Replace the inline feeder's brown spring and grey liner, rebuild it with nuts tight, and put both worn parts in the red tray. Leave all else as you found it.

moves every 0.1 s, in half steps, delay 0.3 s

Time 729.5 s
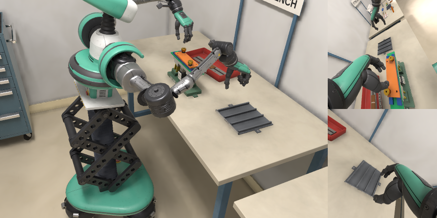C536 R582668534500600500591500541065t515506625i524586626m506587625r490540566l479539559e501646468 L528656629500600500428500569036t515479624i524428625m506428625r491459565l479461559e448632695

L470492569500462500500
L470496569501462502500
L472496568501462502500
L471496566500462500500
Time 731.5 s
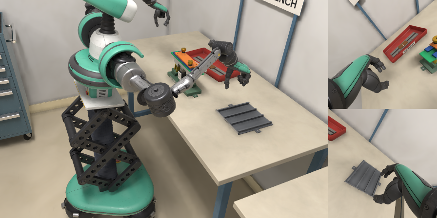C536 R582668534500600500591500541065t515506625i524586626m506587625r490540566l479539559e501646468 L500660689500600500408500460036t515479624i524428625m506428625r491459565l479461559e402641703

hold
hold
hold
hold
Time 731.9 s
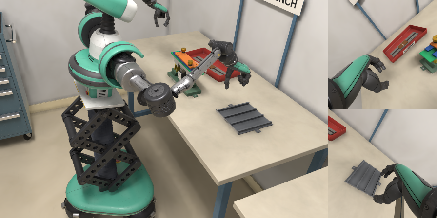C536 R582668534500600500591500541065t515506625i524586626m506587625r490540566l479539559e501646468 L500660689500600501408500460036t515479624i524428625m506428625r491459565l479461559e402641703

hold
hold
hold
hold
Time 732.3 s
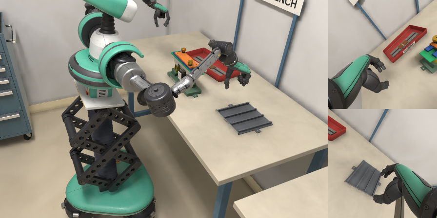C536 R582668534500600500591500541065t515506625i524586626m506587625r490540566l479539559e501646468 L500660689500600501408500460036t515479624i524428625m506428625r491459565l479461559e402641703

done
